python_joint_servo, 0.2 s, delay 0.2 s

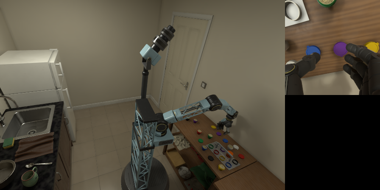R joints 11 59 21 69 -21 56 -68, 900 -1 95, -1 0 -100, 17 99 0, 61, tips 0 -43 175, 30 41 178, 0 41 178, -30 41 178. Torso joints 532. Base. Camera -406 -870 1261, 25 81 -53, 96 -25 7
arm.servo_j([0.194, 1.026, 0.360, 1.201, -0.371, 0.982, -1.192])
arm.gripper.move(0.061)
arm.move_thumb(0.000, -0.043, 0.175)
arm.move_index(0.030, 0.041, 0.178)
arm.move_middle(0.000, 0.041, 0.178)
arm.move_ring(-0.030, 0.041, 0.178)
torso.move(0.532)
base.move(0.000, 0.000, 0.000)

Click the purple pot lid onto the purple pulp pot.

arm.servo_j([0.151, 1.058, 0.359, 1.147, -0.365, 0.996, -1.161])
arm.move_thumb(0.000, -0.043, 0.176)
arm.move_index(0.030, 0.042, 0.178)
